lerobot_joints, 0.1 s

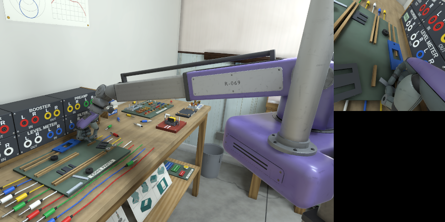R joints -36 76 309 32 -67 -78, 632 542 6, 2 -9 -100, -24 97 -9, 0, tips 18 37 104, 19 56 103, 6 36 87, -9 31 78, -18 32 70. Torso joints 701. Base. Camera -312 568 466, 87 -37 -32, -38 -92 5
{"j1.pos": -36.3, "j2.pos": 76.5, "j3.pos": 308.8, "j4.pos": 32.1, "j5.pos": -66.8, "j6.pos": -78.4, "grip.pos": 0, "thumb_x.pos": 17.6, "thumb_y.pos": 37.4, "thumb_z.pos": 104.1, "index_x.pos": 19.4, "index_y.pos": 56.0, "index_z.pos": 103.0, "middle_x.pos": 6.3, "middle_y.pos": 36.0, "middle_z.pos": 86.5, "ring_x.pos": -8.7, "ring_y.pos": 31.3, "ring_z.pos": 78.0, "little_x.pos": -18.5, "little_y.pos": 32.0, "little_z.pos": 70.2, "t1.pos": 701.2, "forward.pos": 0.0, "left.pos": 0.0, "turn_left.pos": 0.0}

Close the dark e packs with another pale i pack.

{"j1.pos": -36.3, "j2.pos": 76.5, "j3.pos": 308.8, "j4.pos": 32.1, "j5.pos": -66.7, "j6.pos": -78.4, "grip.pos": 1, "thumb_x.pos": 17.6, "thumb_y.pos": 39.8, "thumb_z.pos": 101.6, "index_x.pos": 19.4, "index_y.pos": 53.4, "index_z.pos": 101.4, "middle_x.pos": 6.3, "middle_y.pos": 34.5, "middle_z.pos": 82.7, "ring_x.pos": -8.2, "ring_y.pos": 30.7, "ring_z.pos": 74.3, "little_x.pos": -16.7, "little_y.pos": 31.2, "little_z.pos": 67.0, "t1.pos": 701.2, "forward.pos": 0.1, "left.pos": 0.1, "turn_left.pos": 0.0}
